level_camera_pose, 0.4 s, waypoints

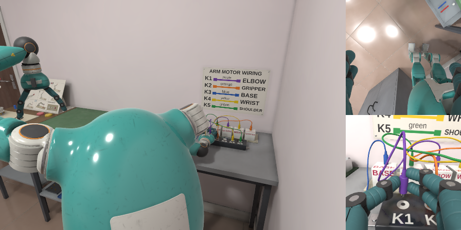R 221 554 1147, 34 -1 94, 93 -10 -34, 5, tips 0 -11 144, 12 11 146, -12 11 146. L -510 274 763, 0 100 0, 91 0 42, 126, tips 0 75 145, 12 -74 147, -12 -74 147. Base. Camera 1453, 0 36 93, 100 1 0
R555639537534499594593490466005t500500500i500500500m500500500 L373568441500600500591500542126t500500500i500500500m500500500 B500500500

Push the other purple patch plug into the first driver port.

R556641537534502594594490466000t500523487i500481491m500480491 L373569441
